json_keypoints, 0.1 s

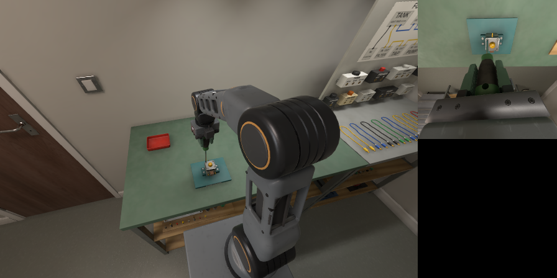R 446 45 233, 0 0 -100, 16 -99 0, 31. Base. Head -15 47. Camera 16 146 715, 66 -18 -73, -26 -97 0
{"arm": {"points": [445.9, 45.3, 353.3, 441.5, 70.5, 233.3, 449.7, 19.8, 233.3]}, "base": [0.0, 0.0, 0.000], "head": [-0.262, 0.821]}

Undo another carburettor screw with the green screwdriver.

{"arm": {"points": [445.9, 44.6, 350.2, 431.6, 61.0, 230.3, 459.0, 27.6, 230.2]}}
